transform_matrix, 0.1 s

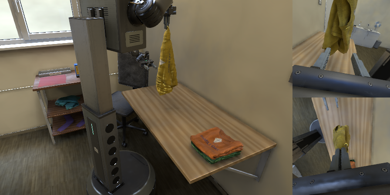R 414 -81 583, 0 0 -100, 95 -31 0, 4. L 445 81 256, -31 -94 -14, -95 31 0, 56. Base. Camera -594 -906 723, 62 64 -45, 71 -71 -1
right matrix: 0.311 0.951 0.002 0.414 0.951 -0.311 -0.001 -0.081 0.000 0.002 -1.000 0.583; gripper: 0.004
left matrix: -0.045 -0.951 -0.306 0.445 -0.130 0.310 -0.942 0.081 0.991 -0.002 -0.137 0.256; gripper: 0.056
base: 0.000 0.000 0.000

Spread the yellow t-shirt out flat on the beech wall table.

right matrix: 0.310 0.951 0.002 0.414 0.951 -0.310 -0.001 -0.081 0.000 0.002 -1.000 0.583; gripper: 0.006
left matrix: -0.045 -0.951 -0.306 0.429 -0.131 0.309 -0.942 0.054 0.990 -0.002 -0.138 0.244
